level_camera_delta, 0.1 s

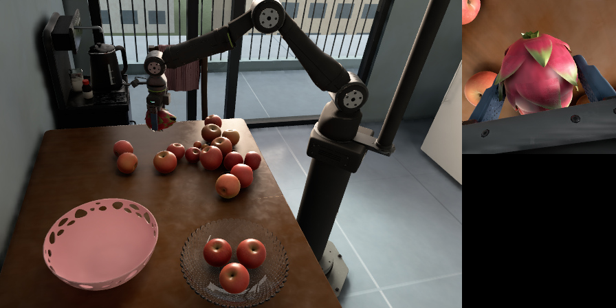R -221 700 1156, 0 100 0, 12 0 99, 88. Camera 1569, 4 58 81, 100 -7 0

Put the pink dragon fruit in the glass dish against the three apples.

R502492496500500500498
